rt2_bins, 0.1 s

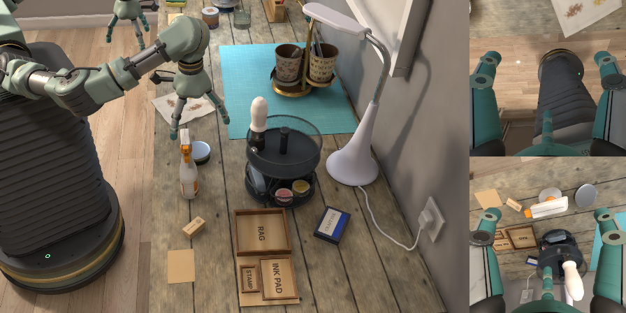R 380 -640 288, 0 0 -100, 93 38 0, 142, tips 0 -82 147, 71 41 147, -71 41 147. L 445 -80 225, 0 0 -100, 0 -100 0, 142, tips 0 82 147, 71 -41 147, -71 -41 147. Base. Camera -49 -1499 1065, 39 61 -69, 84 -54 0

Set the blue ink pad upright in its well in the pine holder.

0 128 128 128 128 128 128 0 128 128 128 128 128 128 128 128 128 128 128 128 128 128 128 0 128 128 128 128 128 128 128 128 128 127 105 130
